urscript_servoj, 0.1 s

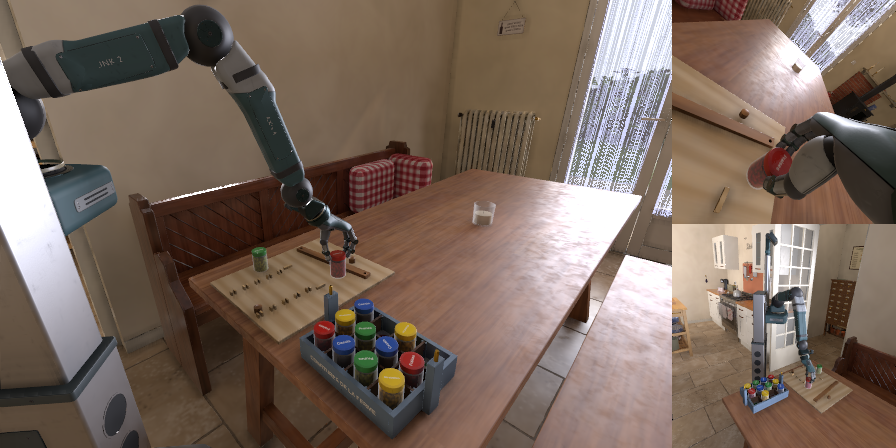R joints 66 65 94 -17 0, 320 -536 855, 0 0 -100, 41 -91 0, 39, tips 15 20 125, 24 74 126, 6 74 125. Torso joints 793. Base. Camera -525 -482 1303, 92 -6 -39, -7 -100 -2
servoj([1.1443, 1.1432, 1.6487, -0.3004, -0.0003])
rq_move(151)
set_thumb([0.015, 0.020, 0.125])
set_index([0.024, 0.074, 0.126])
set_middle([0.006, 0.074, 0.125])
set_torso([0.793])
set_base([0.000, 0.000, 0.0000])

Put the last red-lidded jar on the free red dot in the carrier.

servoj([1.2311, 1.1048, 1.6605, -0.2739, -0.0019])
rq_move(191)
set_thumb([0.016, 0.033, 0.122])
set_index([0.023, 0.066, 0.125])
set_middle([0.006, 0.068, 0.124])
set_base([0.000, 0.000, 0.0005])
